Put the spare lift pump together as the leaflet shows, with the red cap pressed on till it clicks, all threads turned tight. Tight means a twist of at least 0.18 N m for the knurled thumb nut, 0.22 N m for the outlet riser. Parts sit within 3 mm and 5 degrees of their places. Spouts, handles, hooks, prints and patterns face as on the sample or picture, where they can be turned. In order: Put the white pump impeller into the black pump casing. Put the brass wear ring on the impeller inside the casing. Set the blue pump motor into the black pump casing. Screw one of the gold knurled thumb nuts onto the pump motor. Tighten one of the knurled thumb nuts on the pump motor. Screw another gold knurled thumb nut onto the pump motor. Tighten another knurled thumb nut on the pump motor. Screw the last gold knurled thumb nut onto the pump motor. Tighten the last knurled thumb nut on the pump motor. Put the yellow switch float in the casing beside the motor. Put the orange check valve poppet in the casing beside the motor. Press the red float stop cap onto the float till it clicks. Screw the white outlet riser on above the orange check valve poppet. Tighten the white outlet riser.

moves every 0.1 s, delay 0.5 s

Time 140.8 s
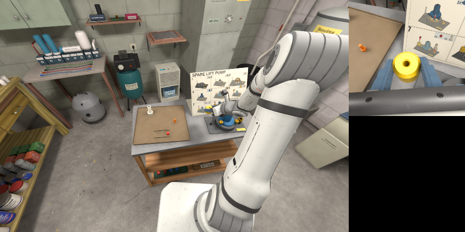C547 R562639391460564566585500552043e562526304

hold
R500504500
R499508500
R499510500
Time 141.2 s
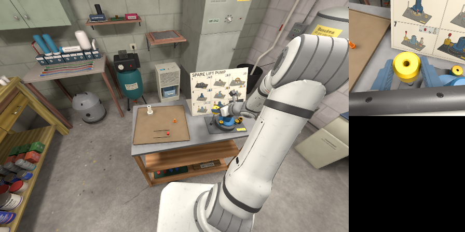C547 R569640391462564566587500550043e566527305

R500512500
R500519500
R500526500
R500530500
R500530500
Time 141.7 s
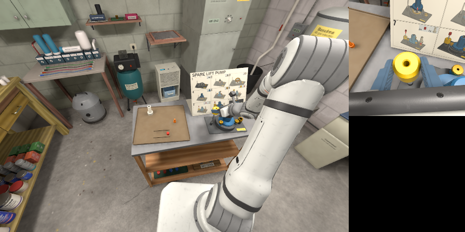C547 R569643391462564567587500550043e566528306

R500528500
R500525500
R500519500
R500511500
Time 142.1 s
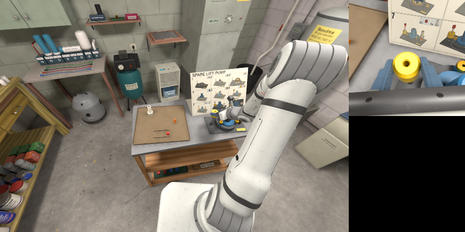C547 R569652391462564567587500550043e570534313

R500504499
R500501499
hold
R500500500
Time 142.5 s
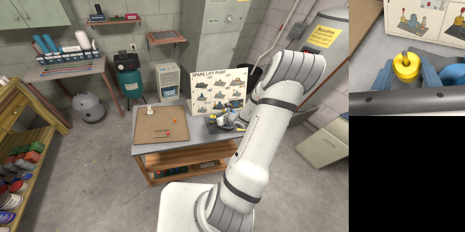C547 R569663391462564567587500550043e574541321

R500500500500500500509
hold
hold
hold
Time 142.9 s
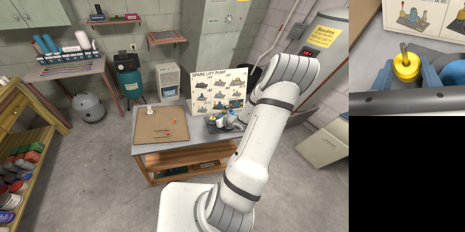C547 R569665391462564567587500550043e574542321

R500498500
R500488500
R500476500
R498462499
R494456499
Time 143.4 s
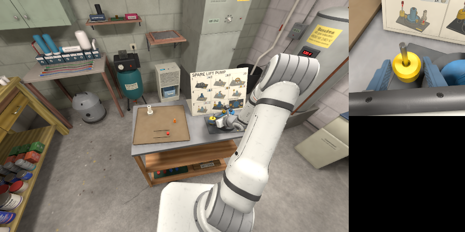C547 R569665391462564567587500550052e574542321

R479462500
R464475501500499500483
R454490502
R451501502500498500500
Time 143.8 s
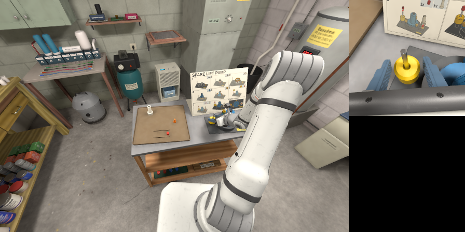C547 R569658391462564567587500550052e571535315

R450509500
R451512501
R453514500500499500500
R454516501500498500500
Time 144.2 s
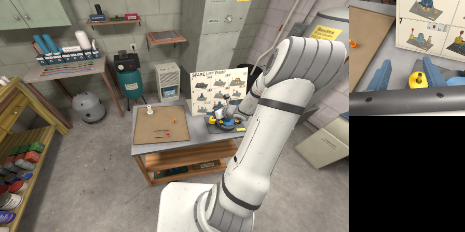C547 R560645391462564566587500550050e563528308

R456516501
R457516501500498500500
R460516502
R464517503
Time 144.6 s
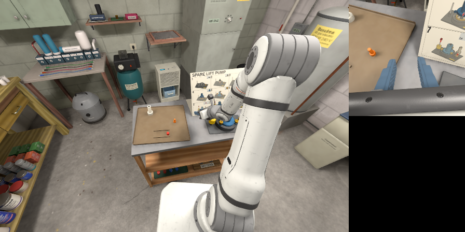C547 R537648393461564566586500552035e550529313

R471517504
R479515504500499501500
R489509502
hold
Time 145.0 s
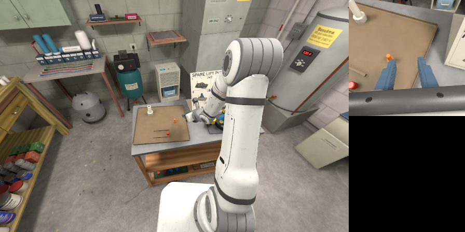C547 R518655393459565565584499554035e540533320

hold
hold
R498506503
R497512505
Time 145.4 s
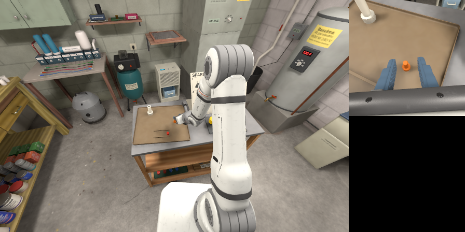C547 R507662395458564564584500554035e534538325

R496516507
R496517507
R496515505
R496512504
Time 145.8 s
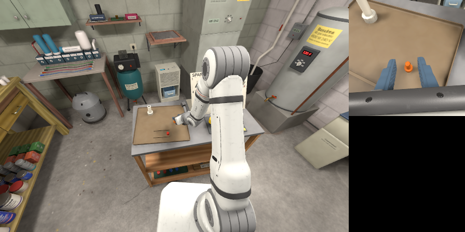C547 R506663395458564564584500554035e534539326

R498507502
hold
hold
R500500500500500500474
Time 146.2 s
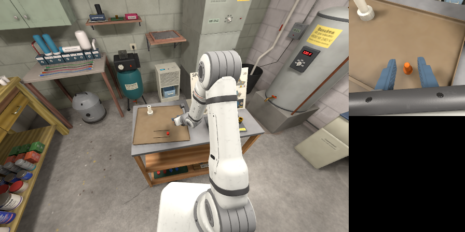C547 R505670398458564564584500555035e532544332

hold
hold
hold
hold
hold
